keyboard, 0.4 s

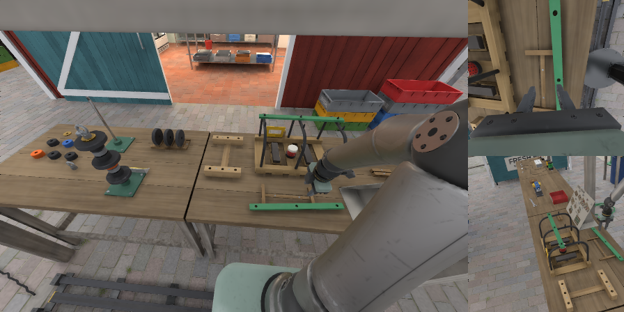R 316 586 384, 1 98 19, 0 19 -98, 42. Base. Camera 1554, 0 72 70, 100 0 0

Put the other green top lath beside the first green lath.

> f71 s17 k2 q1
